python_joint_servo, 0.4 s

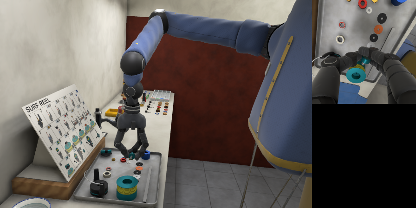R joints 99 25 -116 119 -67 -3 -23, 611 -58 113, 0 0 -100, -92 -40 0, 2, tips 0 -15 176, 15 -4 171, -15 24 179. Torso joints 732. Base. Camera 376 808 578, 16 -95 -27, -98 -18 7
arm.servo_j([1.731, 0.442, -2.025, 2.072, -1.171, -0.054, -0.394])
arm.gripper.move(0.002)
arm.move_thumb(0.000, -0.015, 0.176)
arm.move_index(0.015, -0.004, 0.171)
arm.move_middle(-0.015, 0.024, 0.179)
torso.move(0.732)
base.move(0.000, 0.000, 0.000)

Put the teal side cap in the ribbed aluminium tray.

arm.servo_j([1.711, 0.442, -2.032, 2.063, -1.162, -0.073, -0.404])
arm.gripper.move(0.000)
arm.move_thumb(0.000, 0.000, 0.170)
arm.move_index(0.015, -0.005, 0.171)
arm.move_middle(-0.015, 0.000, 0.169)
